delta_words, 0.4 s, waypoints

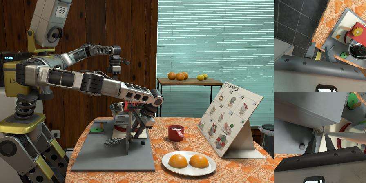R -7 415 1143, -43 87 24, -44 -44 79, 30. L -135 253 1550, 0 100 0, 27 0 -96, 32. Base. Camera 1227, 0 19 98, 100 -1 0

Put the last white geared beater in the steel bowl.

R left 4 down 8 away 3 tipaway 0 L near 1 tipaway 0 B500500500
